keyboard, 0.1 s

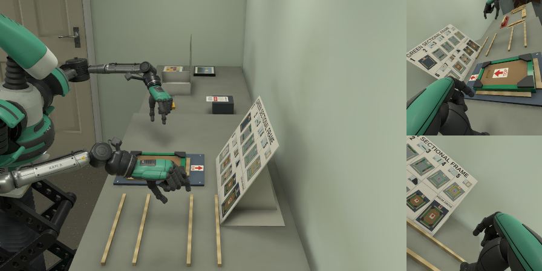R -64 596 954, 46 89 4, 88 -47 7, 36, tips 15 12 125, 15 81 125, 7 44 74, -10 40 66, -21 39 60. L -170 642 1574, 0 97 -25, -59 20 78, 49, tips 15 -3 124, 15 -90 126, 6 -44 74, -10 -40 66, -21 -39 59. Base. Camera 760, 1 41 91, 100 -2 0

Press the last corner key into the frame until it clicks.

R> x1 L> d13 r6 w17 k1 q6 l2
